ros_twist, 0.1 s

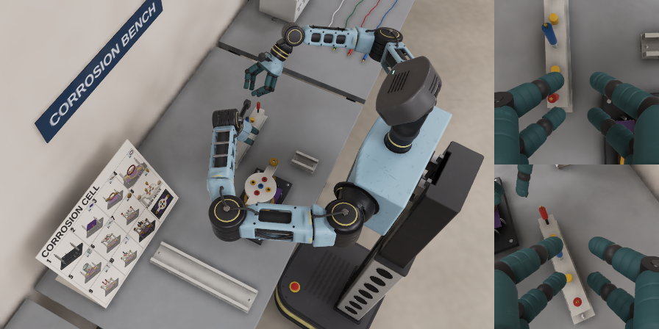R 551 -138 1068, 20 71 -68, 96 -29 -1, 21, tips 19 -19 131, 19 18 130, -19 18 130, -19 -18 130. L 492 10 1036, 1 -47 -88, -100 -4 1, 21, tips 19 19 131, 19 -19 131, -19 -18 131, -19 18 131. Base. Camera 49 750 2329, 25 -43 -87, -84 -54 3

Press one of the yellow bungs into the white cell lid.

right_twist: {linear: {x: 0.008, y: -0.006, z: -0.001}, angular: {x: 0.00, y: 0.00, z: 0.00}}
right_gripper: {position: 0.022}
right_thumb: {thumb_x: 0.000, thumb_y: 0.000, thumb_z: 0.000}
right_index: {index_x: 0.000, index_y: 0.000, index_z: 0.000}
right_middle: {middle_x: 0.000, middle_y: 0.000, middle_z: 0.000}
right_ring: {ring_x: 0.000, ring_y: 0.000, ring_z: 0.000}
left_twist: {linear: {x: 0.070, y: -0.118, z: -0.117}, angular: {x: -0.63, y: -0.10, z: 0.48}}
left_gripper: {position: 0.022}
left_thumb: {thumb_x: 0.000, thumb_y: 0.000, thumb_z: 0.000}
left_index: {index_x: 0.000, index_y: 0.000, index_z: 0.000}
left_middle: {middle_x: 0.000, middle_y: 0.000, middle_z: 0.000}
left_ring: {ring_x: 0.000, ring_y: 0.000, ring_z: 0.000}
cmd_vel: {linear: {x: 0.000, y: 0.000}, angular: {z: 0.00}}
